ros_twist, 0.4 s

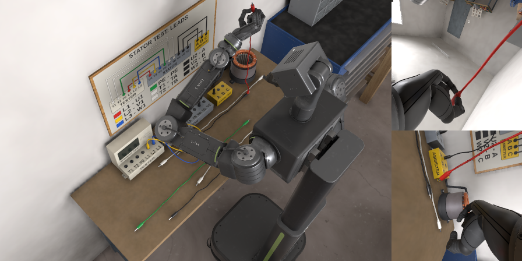R 371 -391 951, 31 -53 -79, 94 30 17, 13, tips 14 22 90, 14 58 92, 6 37 62, -8 34 56, -18 32 50. L 393 -162 1515, 52 -67 53, 84 50 -18, 1, tips 14 -29 90, 15 -48 92, 5 -38 52, -8 -36 47, -18 -35 42. Base. Camera -180 704 2383, 37 -38 -85, -72 -70 1

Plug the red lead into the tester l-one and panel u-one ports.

right_twist: {linear: {x: 0.000, y: 0.000, z: 0.000}, angular: {x: 0.00, y: 0.00, z: 0.00}}
right_gripper: {position: 0.013}
right_thumb: {thumb_x: 0.000, thumb_y: 0.000, thumb_z: 0.000}
right_index: {index_x: 0.000, index_y: 0.000, index_z: 0.000}
right_middle: {middle_x: 0.000, middle_y: 0.000, middle_z: 0.000}
right_ring: {ring_x: 0.000, ring_y: 0.000, ring_z: 0.000}
right_little: {little_x: 0.000, little_y: 0.000, little_z: 0.000}
left_twist: {linear: {x: 0.001, y: -0.002, z: 0.001}, angular: {x: 0.00, y: 0.00, z: 0.00}}
left_gripper: {position: 0.000}
left_thumb: {thumb_x: 0.000, thumb_y: 0.000, thumb_z: 0.000}
left_index: {index_x: 0.000, index_y: 0.000, index_z: 0.000}
left_middle: {middle_x: 0.000, middle_y: 0.000, middle_z: 0.000}
left_ring: {ring_x: 0.000, ring_y: 0.000, ring_z: 0.000}
left_little: {little_x: 0.000, little_y: 0.000, little_z: 0.000}
cmd_vel: {linear: {x: 0.000, y: 0.000}, angular: {z: 0.000}}
